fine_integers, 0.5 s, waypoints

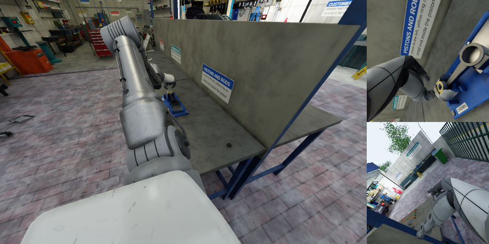R 582 38 498, 32 92 -22, 93 -35 -11, 104, tips 9 -10 133, 25 112 135, 7 113 135, -11 113 131. L 268 967 119, 5 59 -81, -100 -3 -8, 17, tips 15 -27 134, 17 -74 136, 7 -47 80, -11 -43 71. Base. Head 71 40. Camera 81 84 535, 24 72 -65, 95 -32 0
58195,3780,49779,-16800,-10610,-12399,10370,876,-996,13308,2491,11226,13492,654,11269,13534,-1140,11309,13134,26768,96737,11875,-18883,17898,5284,1705,1476,-2730,13391,1674,-7407,13558,710,-4703,7965,-1082,-4332,7113,0,0,0,12437,7057

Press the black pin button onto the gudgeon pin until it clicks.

58166,3727,49791,-16786,-10604,-12411,10370,877,-993,13308,2491,11222,13493,655,11266,13535,-1140,11305,13136,28684,86638,13653,-15907,20232,4239,2063,1476,-2430,13391,1674,-7607,13558,706,-4715,8002,-1082,-4332,7124,2,-3,0,12424,7057
